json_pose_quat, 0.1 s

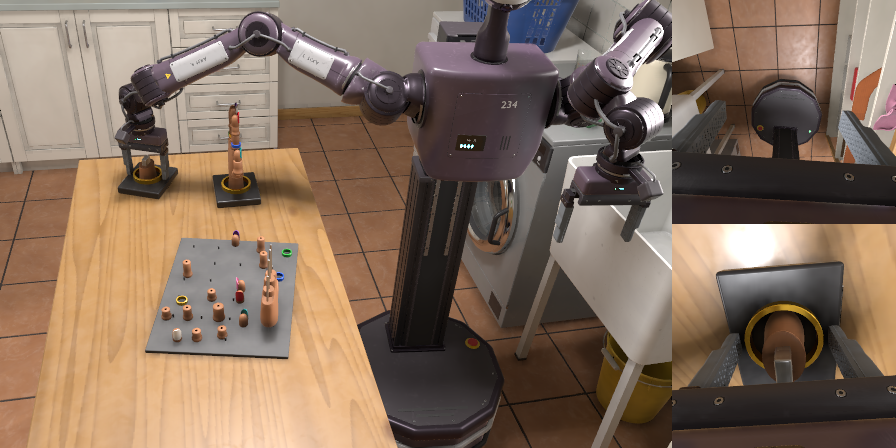R -89 -786 919, 0 1 -100, -27 -96 -1, 84. L 538 61 1184, 0 0 -100, 0 -100 0, 110. Base. Camera 1377 -495 1829, -80 11 -59, 9 99 6
{"right": {"position": [-0.089, -0.786, 0.919], "rotation": [0.004, -0.991, 0.135, 0.000], "gripper": 0.084}, "left": {"position": [0.538, 0.061, 1.184], "rotation": [0.001, -1.000, 0.000, 0.001], "gripper": 0.110}, "base": [0.000, 0.000, 0.000]}

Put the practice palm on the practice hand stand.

{"right": {"position": [-0.090, -0.787, 0.943]}, "left": {"rotation": [0.001, -1.000, 0.000, 0.000]}, "base": [0.000, 0.000, 0.001]}
